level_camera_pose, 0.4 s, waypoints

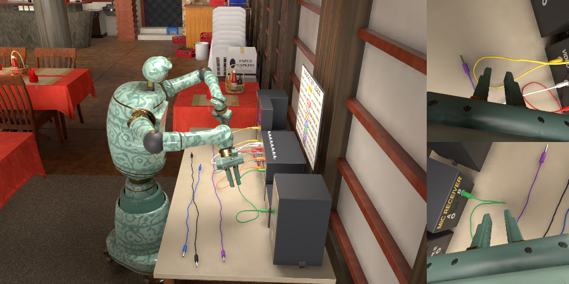R 93 833 1341, 24 89 -39, -84 -1 -55, 24. L 74 862 2047, 22 89 41, 86 2 -52, 24. Base. Camera 1013, 0 43 90, 100 0 0
R523708585524589461416499445024 L518715762522589541586502448024 B500500500

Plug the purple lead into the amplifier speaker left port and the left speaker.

R516720550512587453404498473024 L506726769508588548598501481024
